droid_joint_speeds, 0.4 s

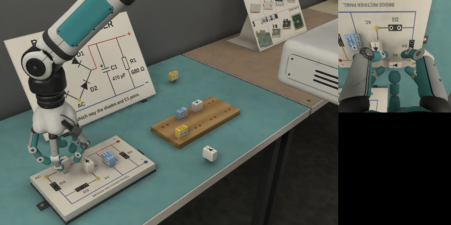R joints -42 78 54 1 49 5, 563 457 71, -2 0 -100, 81 59 -1, 46, tips 0 -37 146, 35 -11 147, 21 28 146, 12 -17 93, -32 -10 146. Torso joints 863. Camera -124 735 632, 62 -58 -53, -67 -74 1

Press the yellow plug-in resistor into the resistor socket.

[0.33, -0.38, 0.59, 0.00, -0.23, -0.33, 0.71, 0.000, 0.000, 0.000, 0.000, 0.000, 0.000, 0.000, 0.000, 0.000, 0.000, 0.000, 0.000, 0.000, 0.000, 0.000, 0.000]
